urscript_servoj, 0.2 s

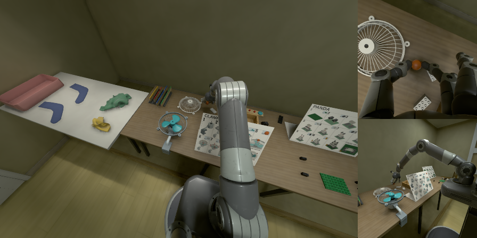R joints -20 57 -13 72 22 33 52, 833 183 91, 41 15 -90, 36 -93 0, 22, tips 0 -25 176, 30 102 173, 0 19 178, -30 101 173. Torso joints 809. Base. Camera 11 181 851, 58 20 -79, 32 -95 0
servoj([-0.3466, 0.9974, -0.2335, 1.2645, 0.3808, 0.5698, 0.9056])
rq_move(219)
set_thumb([0.000, -0.025, 0.176])
set_index([0.030, 0.102, 0.173])
set_middle([0.000, 0.019, 0.178])
set_ring([-0.030, 0.101, 0.173])
set_torso([0.809])
set_base([0.000, 0.000, 0.0000])

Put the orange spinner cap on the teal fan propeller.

servoj([-0.3977, 0.8920, -0.2142, 1.4294, 0.3932, 0.5064, 0.9002])
rq_move(244)
set_thumb([0.000, -0.014, 0.172])
set_index([0.030, 0.097, 0.176])
set_middle([0.000, 0.001, 0.171])
set_ring([-0.030, 0.095, 0.175])
set_base([0.000, 0.000, -0.0001])
